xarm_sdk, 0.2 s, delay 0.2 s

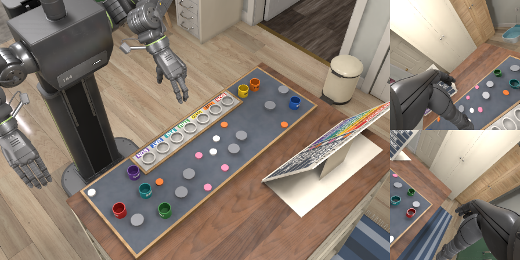R 472 -318 310, 0 0 -100, 100 0 0, 81, tips 13 -10 103, 18 89 104, 3 90 105, -11 90 102, -24 88 86. L 511 78 330, 0 0 -100, -100 0 0, 81, tips 13 10 103, 20 -88 104, 5 -89 105, -9 -33 57, -18 -33 51. Camera 1142 -370 1106, -48 40 -78, 67 74 -3
right.set_servo_cartesian([472.1, -318.1, 310.4, -179.9, -0.1, 90.0])
right.set_gripper_position(850)
right.move_thumb(12.5, -10.4, 103.3)
right.move_index(17.7, 89.0, 104.3)
right.move_middle(3.3, 89.6, 105.3)
right.move_ring(-10.5, 89.9, 102.2)
right.move_little(-23.7, 87.8, 85.8)
left.set_servo_cartesian([511.4, 77.6, 329.8, 179.9, 0.1, -90.0])
left.set_gripper_position(850)
left.move_thumb(12.7, 10.4, 103.3)
left.move_index(19.9, -88.4, 104.5)
left.move_middle(5.3, -89.2, 105.2)
left.move_ring(-8.8, -33.1, 57.3)
left.move_little(-18.1, -33.0, 51.3)

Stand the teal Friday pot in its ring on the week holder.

right.set_servo_cartesian([472.0, -318.1, 310.4, -179.9, -0.1, 89.9])
left.set_servo_cartesian([522.6, 35.6, 286.6, 179.8, 0.2, -94.6])
left.set_gripper_position(560)
left.move_thumb(12.8, -5.5, 104.5)
left.move_index(19.8, -70.5, 105.4)
left.move_middle(5.2, -73.7, 105.3)
left.move_ring(-8.7, -33.7, 56.1)
left.move_little(-18.1, -32.9, 49.9)
